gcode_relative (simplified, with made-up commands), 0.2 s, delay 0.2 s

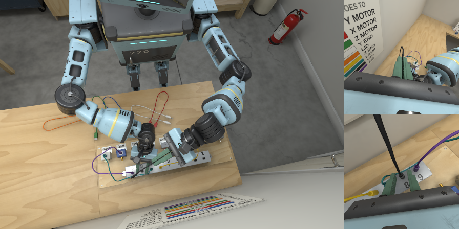R 654 -125 945, 63 -23 -74, -33 -95 2, 30. L 649 -58 1215, 28 -82 -50, -95 -32 0, 2. Base. Camera 706 -73 1847, -31 14 -94, 19 98 9

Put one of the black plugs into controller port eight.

T1 G91 G1 X-12.9 Y4.3 Z15.1
T2 G91 G1 X0.0 Y0.0 Z0.0 A0.0 B0.0 C0.0 S0.0
